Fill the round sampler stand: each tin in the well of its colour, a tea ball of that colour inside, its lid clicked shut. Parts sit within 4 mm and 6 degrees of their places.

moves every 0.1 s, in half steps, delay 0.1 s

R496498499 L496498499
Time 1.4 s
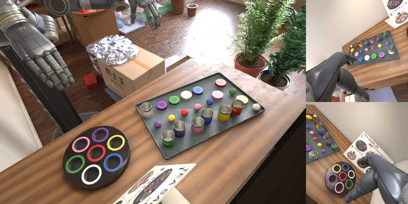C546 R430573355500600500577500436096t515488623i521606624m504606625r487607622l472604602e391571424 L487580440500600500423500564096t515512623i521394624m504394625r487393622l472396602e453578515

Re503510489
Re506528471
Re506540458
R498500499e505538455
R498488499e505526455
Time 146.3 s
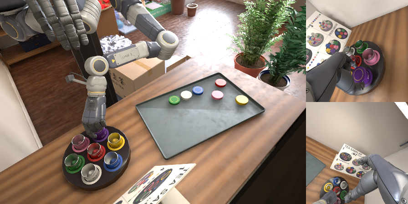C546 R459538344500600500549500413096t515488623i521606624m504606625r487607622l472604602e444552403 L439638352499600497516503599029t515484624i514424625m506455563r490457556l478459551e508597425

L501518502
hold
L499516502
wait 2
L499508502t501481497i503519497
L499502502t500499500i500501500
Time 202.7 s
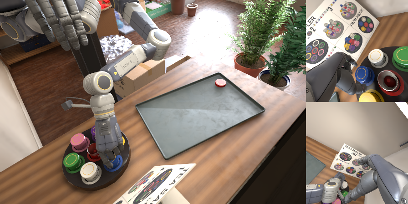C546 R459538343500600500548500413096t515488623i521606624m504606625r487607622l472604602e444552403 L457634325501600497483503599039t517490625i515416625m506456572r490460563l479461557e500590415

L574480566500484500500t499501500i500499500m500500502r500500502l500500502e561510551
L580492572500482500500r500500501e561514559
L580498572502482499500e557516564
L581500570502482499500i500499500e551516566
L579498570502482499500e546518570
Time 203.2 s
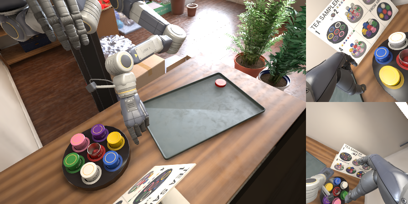C546 R459538343500600500549500413096t515488623i521606624m504606625r487607622l472604602e444552403 L478630342501600497468503595040t515491625i515415625m506456574r490460566l478461559e516593429

L580500572502482499500e541518573
L580500572502482499500e536516577
L579500570502484499500e529512577
L579500570502484499500e525512578
L579500570500482500500e520510580
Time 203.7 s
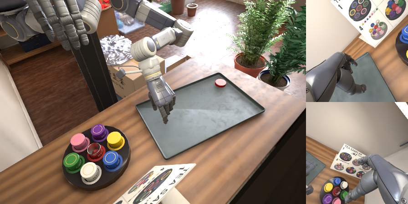C546 R459538343500600500549500413096t515488623i521606624m504606625r487607622l472604602e444552403 L501630361502600497453503588041t515491625i515415625m506456574r490460566l478461559e527598450

L579500568500482500500e515508579
L579498568502482499500
L578498571502482499500
L577498569502482499500e500506575
L579498568500482500500e497500572
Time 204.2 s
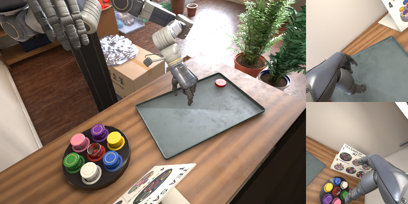C546 R459538343500600500549500413096t515488623i521606624m504606625r487607622l472604602e444552403 L524630381502600498438503578041t515491625i515415625m506456574r490460566l478461559e530601473

L579498568500482500500e493500569
L578500571502482499500e490500564
L579498570502482499500e487500560
L579498568500484500500e485498555
L579500568500484500500e486498550
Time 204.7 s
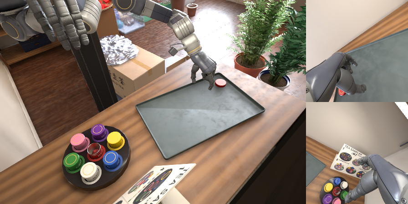C546 R459538343500600500548500413096t515488623i521606624m504606625r487607622l472604602e444552403 L548630399502600498425502567041t515491625i515415625m506456574r490460566l478461559e528601493

L579502570500482500500e484498544
L578508571502482499500e482502539
L571522564501484498500e481506533
L565540558499484498500e479512527
L549548544500488500500
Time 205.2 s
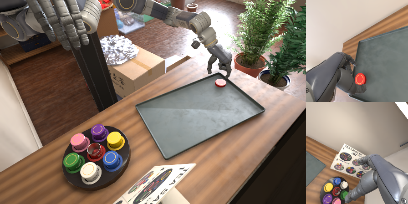C546 R459538343500600500548500413096t515488623i521606624m504606625r487607622l472604602e444552402 L569634418502600499416502554041t515491625i515415625m506456574r490460566l478461559e523602505

L524548524500494500500
L507534510
L501514504
hold
hold
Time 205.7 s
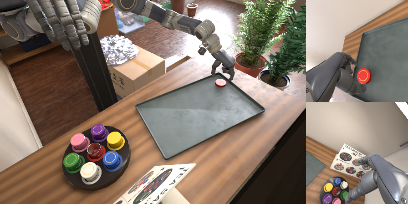C546 R459538343500600500548500413096t515488623i521606624m504606625r487607622l472604602e444552402 L575643422502600499414502550041t515491625i515415625m506456574r490460566l478461559e519606508

hold
hold
L496496499
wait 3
L500510500499498498500
L500522500
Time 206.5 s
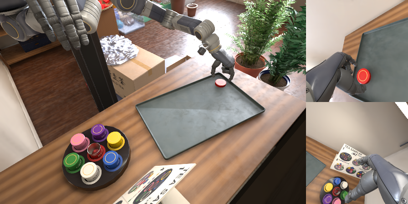C546 R459538343500600500548500413096t515488623i521606624m504606625r487607622l472604602e444552402 L575643422502600499414502550041t515491625i515415625m506456574r490460566l478461559e519606507

L500526500
L500524500t500497500i500504500
L498518501t500496500i500505500
L496512501i500505500
Lt500496500i500505500
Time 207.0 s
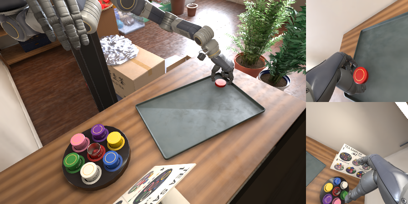C546 R459538343500600500548500413096t515488623i521606624m504606625r487607622l472604602e444552402 L575650422502600499413503550037t515489625i515418625m506456574r490460566l478461559e517609507

Li500505500
Lt500497500i500505500
Lt500501500i500501500
Lt500494499i501506499m500500499l500500499
L498494501t500487498i501512498m500500497r500500497l501500497
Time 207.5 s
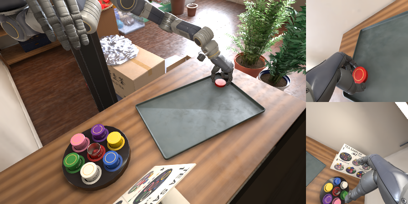C546 R459538343500600500548500413096t515488623i521606624m504606625r487607622l472604602e444552402 L575650422502600499413503550033t515487625i515423625m506456574r490460566l478461559e517609507

L496474499t501482497i502516497e513484502
L488450495500502500500m500500497r500500497
L470432482500506500500t501482498i502518497m500500497r500500497l501499497
L451424469500510500500m500500497
L435438457500514500500m500500497r500500497e524478482
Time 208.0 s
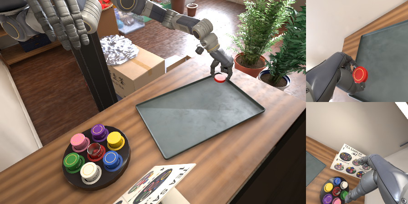C546 R459538344499600500548500413096t515488623i521606624m504606625r487607622l472604602e444552402 L571639419502600499415503552030t515485624i516424625m506456570r490460562l479460555e520605507

L422460448500516500500t501482497m500500497r500500497l500500498e522486475
L414478444500516500500e517496468
L412490443500516500500m500500497r500499497l500500498e516502462
L409496442500518500500e515504458
L409498442500518500500m500500497l500499499e514504450
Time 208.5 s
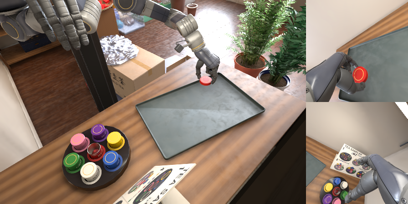C546 R459538343499600500548500413096t515488623i521606624m504606625r487607622l472604602e444552402 L549631405503600498424503564030t515485624i516424625m506456566r491460558l479460552e525603500

L410498443500518500500e514502443
L412498443500518500500m500499498r499499499l500499499e513502440
L412498443500516500500e512502434
L409498442500516500500e510500428
L409498442500518500500t502482497r500498499l500499500e507498425
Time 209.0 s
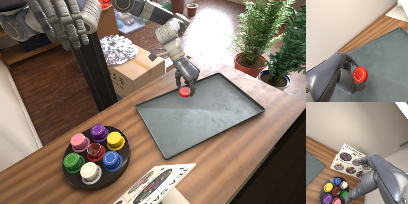C546 R459538343499600500548500413096t515488623i521606624m504606625r487607622l472604602e444552403 L524631389503600498435503576030t515485624i516424625m506455563r490458556l478459551e528603484

L412498443500518500500e502498422
L412498443498516501500e497496420
L411498441498516501500e490494417
L412498443500518500500e485494417
L410500443500518500500e480492418
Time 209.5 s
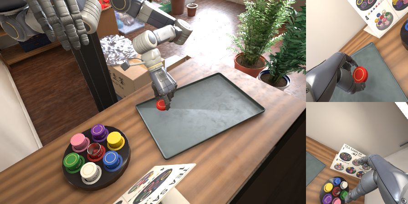C546 R459538343499600500548500413096t515488623i521606624m504606625r487607622l472604602e444552403 L500631372502600498449503586031t516485625i516424625m506455563r490457556l478458551e528602462

L410500443498518501500e473490418
L411498441498516501500e470488419
L412498443500516500500e464488421
L412498443500518500500e459486427
L412498443498518501500e456484430
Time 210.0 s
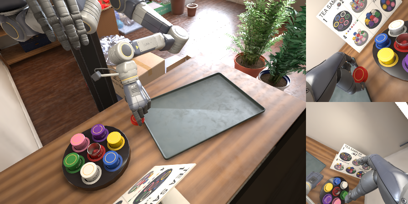C546 R459538343500600500548500413096t515488623i521606624m504606625r487607622l472604602e444552403 L475631356502600498464503593031t516485625i516424625m506455563r490457556l478458551e520599439

L412498443498518501500e451484433
L412498443498518501500e446484437
L412500445498516501500e442482440
L414502444498516501500e440482445
L420506449498516501500e440484453
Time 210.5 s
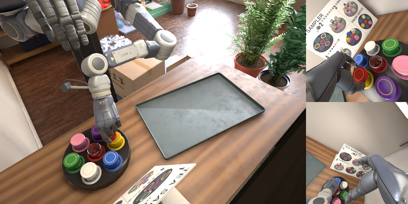C546 R459538343500600500548500413096t515488623i521606624m504606625r487607622l472604602e444552403 L451631340501600498480503598031t516485625i516424625m506455563r490457556l478458551e506594421

L439510462498512501500
L459512475498508501500
L481508487
hold
hold
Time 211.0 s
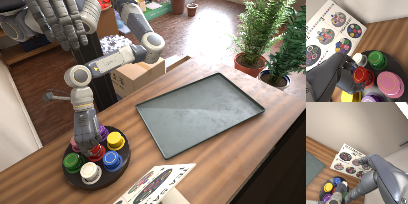C546 R459538343500600500548500413096t515488623i521606624m504606625r487607622l472604602e444552403 L439634332501600497488503599031t516485625i516424625m506455563r490457556l478458551e494592413

hold
hold
L499500502
hold
L499502504
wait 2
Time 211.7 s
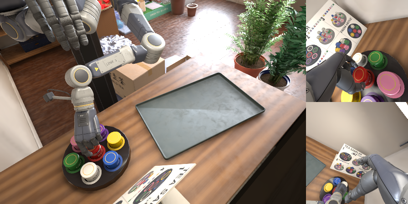C546 R459538343500600500548500413096t515488623i521606624m504606625r487607622l472604602e444552403 L439634332501600497488503599031t516485625i516424625m506455563r490457556l478458551e494592413

L501498502
hold
L501500502t502473494i502527493m500500501r500500501
L501504502502500499500t503465490i504534489
L501508504t503464489i504535488
L501510504t503463489i505536488m500500499r500500499
L501510502
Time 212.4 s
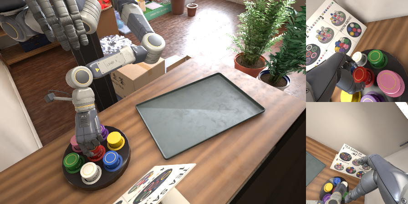C546 R459538343500600500548500413096t515488623i521606624m504606625r487607622l472604602e444552403 L439635333501600498488502599029t516484624i515424625m506455564r490457557l478458551e494593413

L499508502
L499508502
L499508502
L499508502
L499510502
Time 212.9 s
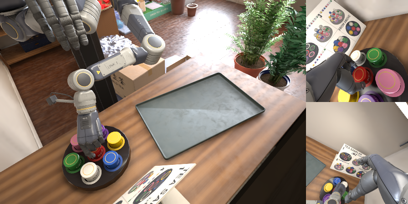C546 R459538343500600500548500413096t515488623i521606624m504606625r487607622l472604602e444552403 L439638333501600498488502599029t516484625i514424625m506455562r490457556l478458551e494594414

L499514502t501463489
L499518502
L501518502
L501516502
hold
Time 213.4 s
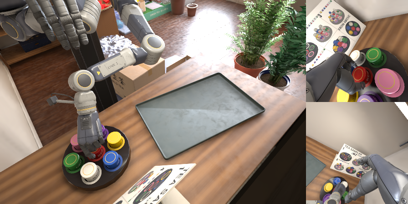C546 R459538344500600500549500413096t515488623i521606624m504606625r487607622l472604602e444552403 L439639333501600497488503599029t516484624i514424625m506455562r490457556l478458551e494595414

hold
L501508502t500481496i503519496
L501502502t501500500i500501500
Lt500502500i500499500
Lt500502500i500497500
L499502504t500502500i500496500
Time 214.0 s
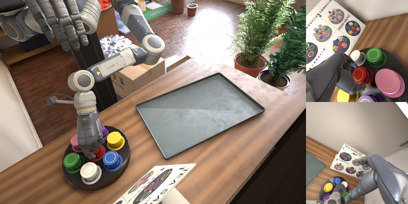C546 R459538343500600500548500413096t515488623i521606624m504606625r487607622l472604602e444552403 L439639333501600498488502599033t516487624i514423625m506455562r490457556l478458551e494595414

Lt499507500i500493500m500501503r500501502l500501501
L499494502t499505500i501494500m500501506r500503503l501502505
L498490501t499502500i501498500m500500507r500502506l500501503
L498474501m500500506r500501504l501501506
L499456504m500500506l500501504e506478492
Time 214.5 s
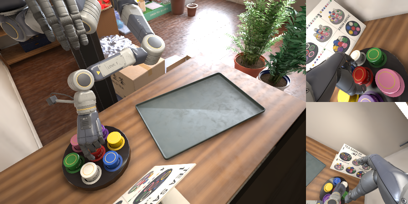C546 R459538343500600500549500413096t515488623i521606624m504606625r487607622l472604602e444552403 L439638333501600498488502599041t515491624i515416625m506456569r490460560l478460555e494595414

L500438508t500499500r500500502e512468492
L503426516r500500502
L505422532m500500501l501500501
L508426548r500500502l501500501
L508438556r500500502
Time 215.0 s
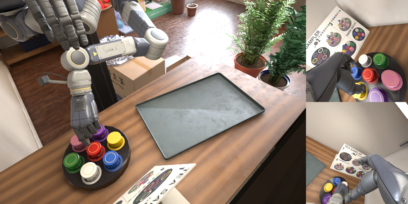C546 R459538343500600500549500413096t515488623i521606624m504606625r487607622l472604602e444552403 L440619338501600497488503599039t515490624i515417625m506456574r490459563l479461559e497588412

L507460544r500500502e521486506
L502484520r500500502
hold
hold
hold
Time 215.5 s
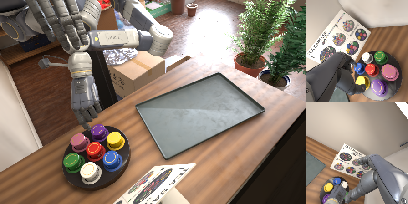C546 R459538343500600500548500413096t515488623i521606624m504606625r487607622l472604602e444552403 L442612345501600498487503599039t515490624i515417625m506456574r490460566l479461559e501585414

hold
hold
hold
hold
hold
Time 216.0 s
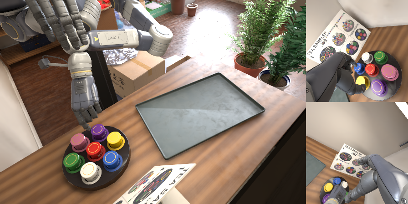C546 R459538343500600500548500413096t515488623i521606624m504606625r487607622l472604602e444552403 L442612345501600498488502599039t515490624i515417625m506456574r490460566l479461559e501585413

hold
hold
hold
hold
hold
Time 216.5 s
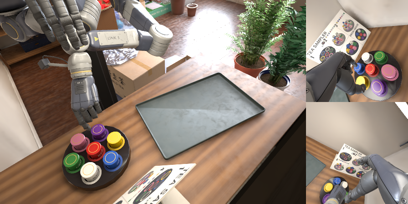C546 R459538343500600500548500413096t515488623i521606624m504606625r487607622l472604602e444552403 L442612345501600498488502599039t515490624i515417625m506456574r490460566l479461559e501585413

done
